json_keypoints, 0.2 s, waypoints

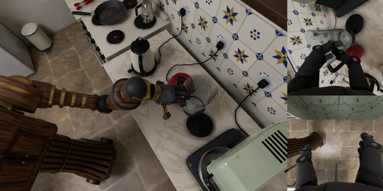R 425 -382 435, 28 33 -90, 76 -65 0, 126, tips 0 -75 145, 23 74 147, 0 74 147, -23 74 147. L 715 370 345, 66 25 -71, -67 -23 -70, 1, tips 0 0 141, 23 9 140, 0 -19 147, -23 -12 146. Camera 702 108 968, -22 37 -91, 96 24 -13
{"right": {"points": [391.5, -421.4, 543.5, 369.8, -334.7, 435.1, 481.1, -429.3, 435.6], "thumb": [0.0, -75.3, 145.1], "index": [23.0, 73.6, 146.7], "middle": [0.0, 73.6, 146.7], "ring": [-23.0, 73.6, 146.7]}, "left": {"points": [636.1, 340.8, 430.9, 707.9, 368.0, 338.1, 722.1, 372.9, 352.9], "thumb": [0.0, -0.5, 140.9], "index": [23.0, 8.9, 140.3], "middle": [0.0, -19.2, 147.0], "ring": [-23.0, -12.4, 146.1]}}

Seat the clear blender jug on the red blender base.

{"right": {"points": [390.0, -422.1, 543.5, 368.6, -335.4, 435.1, 479.9, -430.0, 435.8]}, "left": {"points": [624.7, 405.1, 455.6, 695.3, 441.2, 365.0, 708.0, 446.8, 379.4], "thumb": [0.0, -13.6, 133.8], "index": [23.0, 9.2, 140.1], "middle": [0.0, -1.6, 139.8], "ring": [-23.0, 0.6, 140.1]}}
